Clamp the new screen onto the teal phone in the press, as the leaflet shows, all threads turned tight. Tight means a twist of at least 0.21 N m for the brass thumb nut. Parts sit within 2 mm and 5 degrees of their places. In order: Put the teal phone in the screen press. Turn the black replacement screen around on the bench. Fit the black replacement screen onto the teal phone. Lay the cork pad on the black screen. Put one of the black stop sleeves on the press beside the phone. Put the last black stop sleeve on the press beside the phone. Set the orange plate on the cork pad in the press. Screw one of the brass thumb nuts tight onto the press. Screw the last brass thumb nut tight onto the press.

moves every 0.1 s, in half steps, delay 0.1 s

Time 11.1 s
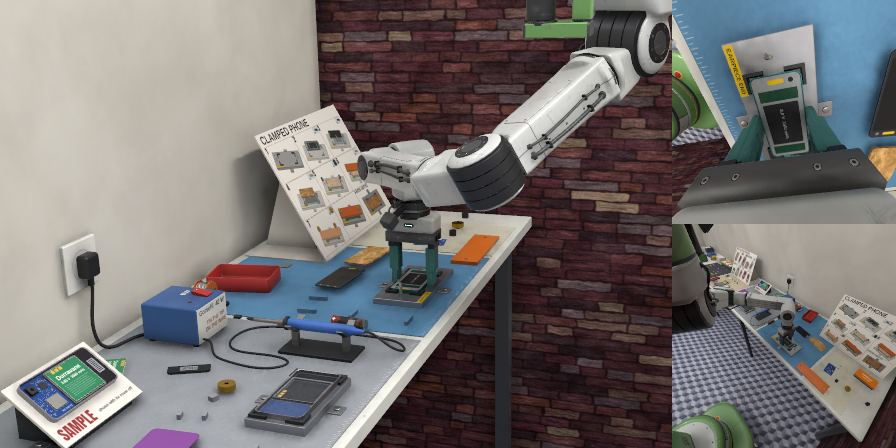C515 R532648686500600500407500537058e556578607

R500500500498500499512
hold
hold
hold
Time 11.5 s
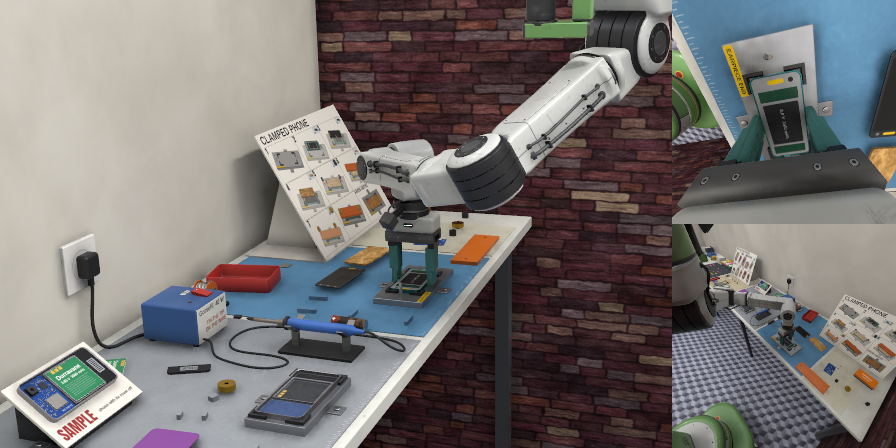C515 R532648686500600500407500537058e556578607

hold
hold
hold
hold
R500488500
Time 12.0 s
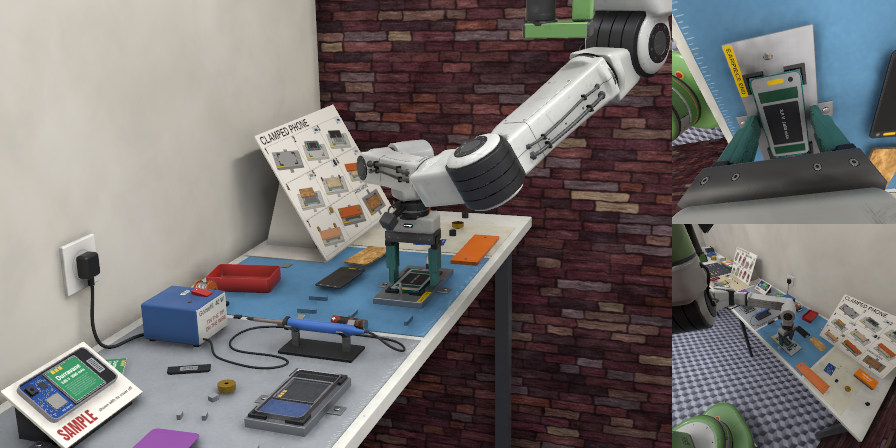C515 R532648686500600499407500537070e556578608

R497474501
R482456508
R462446515502502501500
R435456527502504501500
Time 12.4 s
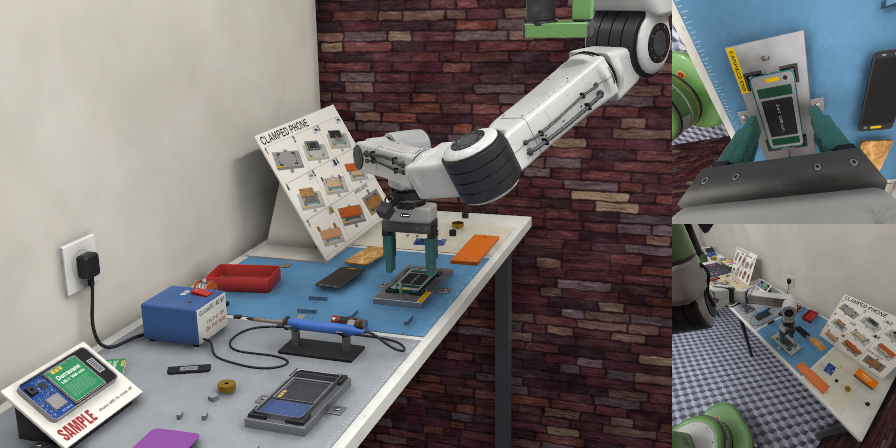C515 R529642687500600500407500538070e554576608

R414474536500504500500
R403488542500506500500
R402496540
R408506536499504502500e463486563
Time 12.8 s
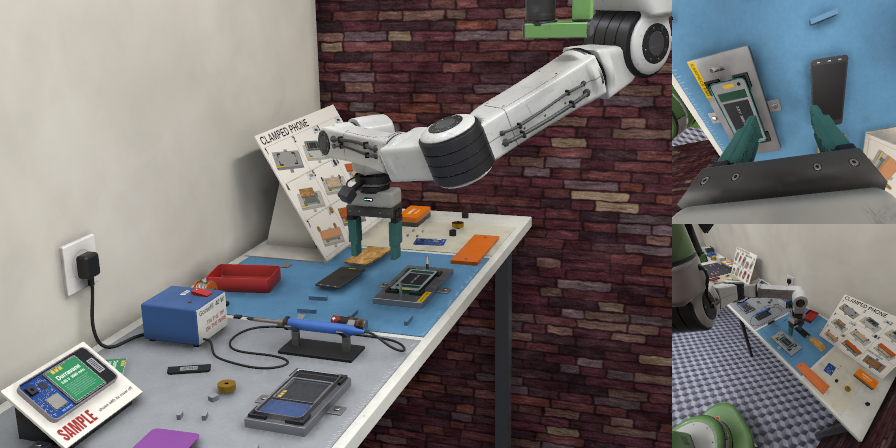C515 R512637694500600500409500541070e546571617

R420514532499504502500e469488559
R445518523501504503500
R472520510
R488514502
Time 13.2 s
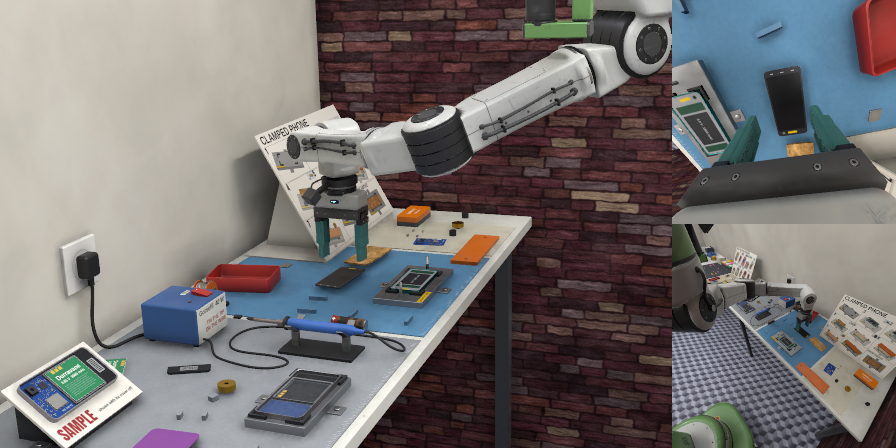C515 R497640700500600500410500543070e540569629

hold
hold
hold
R501508503
R501516503499502497500
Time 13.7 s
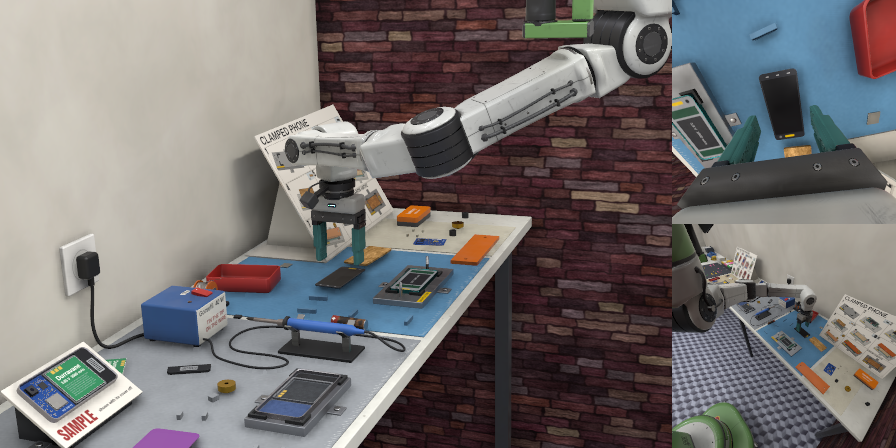C515 R497641700499600500410499543070e540570630

R499530502
R498536499500500500500
R500532500
R500522500
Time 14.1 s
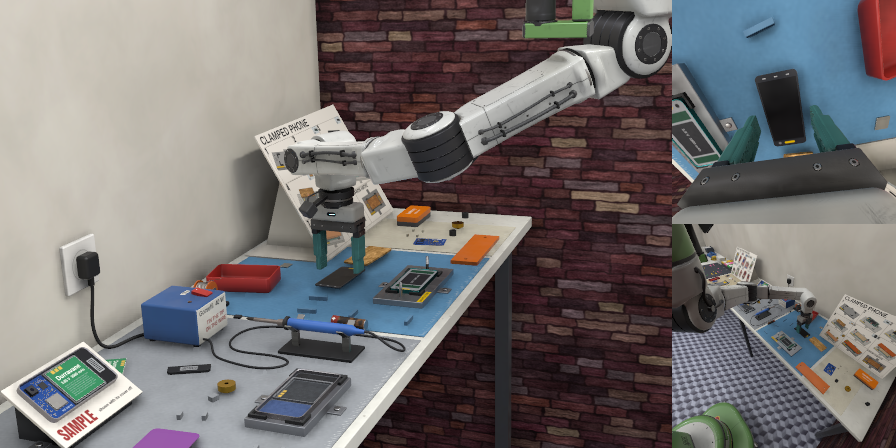C515 R496646700500600500410500544070e540573632

hold
hold
hold
R500498500500500500497
hold
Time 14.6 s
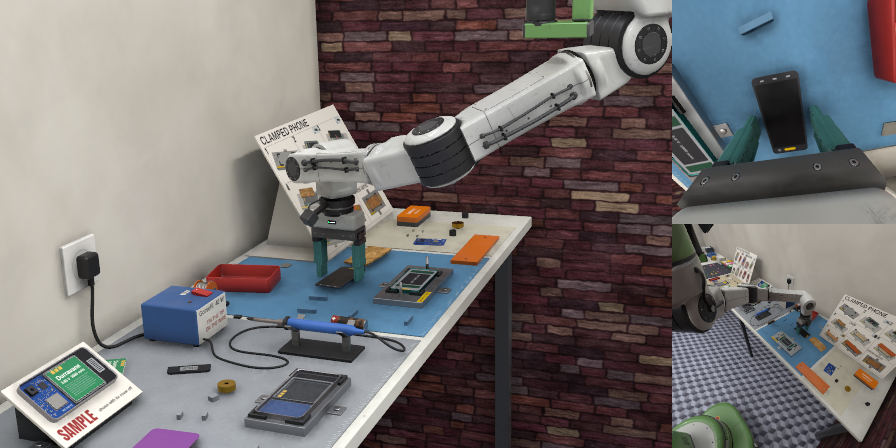C515 R496649700500600500410500544070e541574632

hold
R500500500
R500500500500500500497
R500500500500500500497
hold
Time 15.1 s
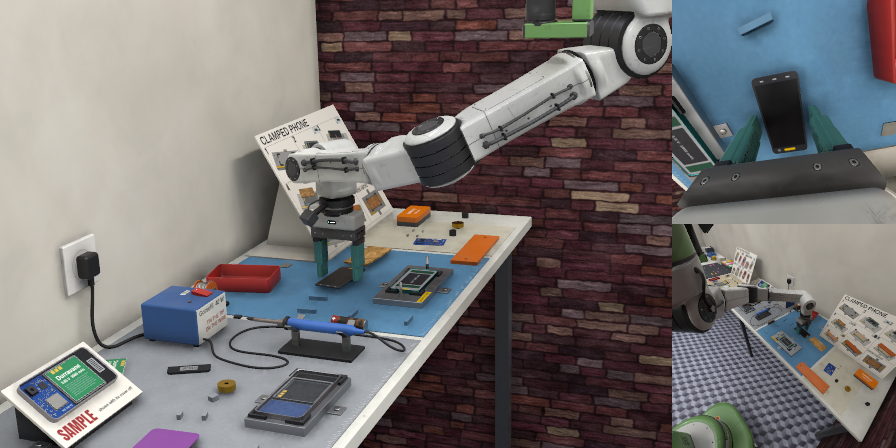C515 R496649700500600500410500544067e541574632

R502500501500500500497
hold
R500498500500500500497
hold
